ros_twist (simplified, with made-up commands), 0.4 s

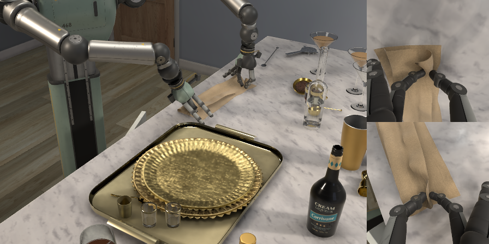R 447 324 19, -9 47 -88, 99 13 -3, 3, tips 0 -11 146, 23 103 129, 0 10 147, -23 103 129. L 347 641 19, -2 0 -100, 98 22 -2, 7, tips 0 12 145, 23 -98 133, 0 -13 147, -23 -102 130. Camera 1801 -417 861, -77 40 -50, 46 89 0

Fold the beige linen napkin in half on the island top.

right_twist: {linear: {x: 0.002, y: -0.002, z: 0.001}, angular: {x: 0.00, y: 0.00, z: 0.00}}
right_gripper: {position: 0.000}
right_thumb: {thumb_x: 0.000, thumb_y: -0.005, thumb_z: -0.001}
right_index: {index_x: 0.000, index_y: 0.000, index_z: 0.000}
right_middle: {middle_x: 0.000, middle_y: -0.014, middle_z: 0.000}
right_ring: {ring_x: 0.000, ring_y: 0.000, ring_z: 0.000}
left_twist: {linear: {x: 0.002, y: 0.002, z: 0.001}, angular: {x: 0.00, y: 0.00, z: 0.02}}
left_gripper: {position: 0.000}
left_thumb: {thumb_x: 0.000, thumb_y: -0.016, thumb_z: -0.001}
left_index: {index_x: 0.000, index_y: 0.000, index_z: 0.000}
left_middle: {middle_x: 0.000, middle_y: -0.008, middle_z: 0.001}
left_ring: {ring_x: 0.000, ring_y: 0.000, ring_z: 0.000}
